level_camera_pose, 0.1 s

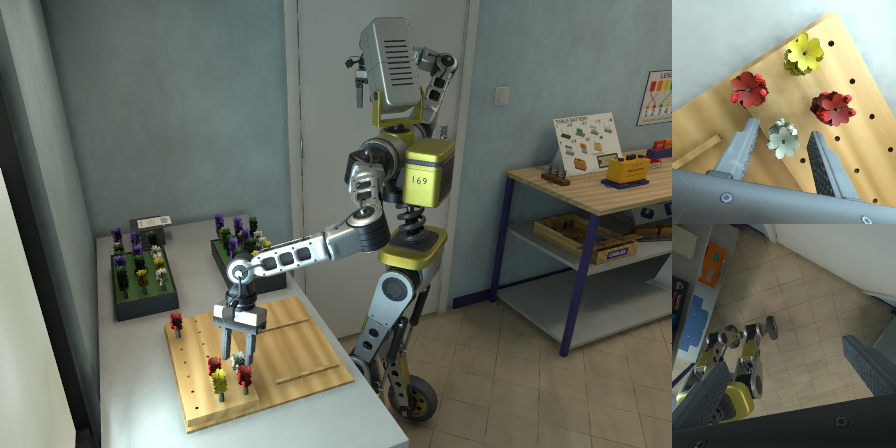R 115 364 1923, 0 100 0, 45 0 89, 110. L -223 748 918, -9 97 -24, -93 0 36, 48. Base. Camera 839, 0 41 91, 100 0 0
R529591731500600500545500589110 L444687480491597476407500536048 B500500500

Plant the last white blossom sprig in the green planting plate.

L444688479490597476407500536048
